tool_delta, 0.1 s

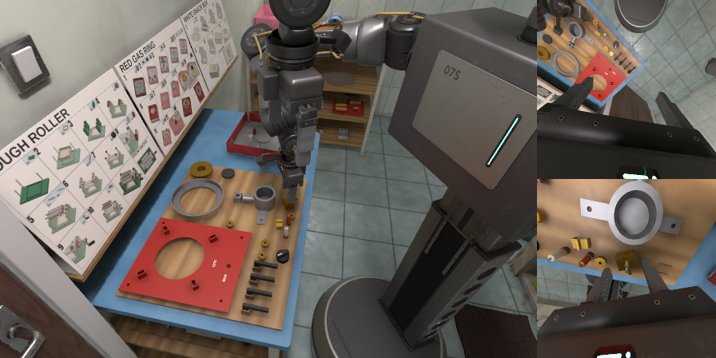R 64 707 690, 0 100 0, -26 0 96, 53. L 31 292 412, 0 100 0, 33 0 -94, 110. Base. Camera 779, 0 69 73, 100 0 0

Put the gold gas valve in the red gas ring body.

R501500524500500500500 L500500500 B500500500
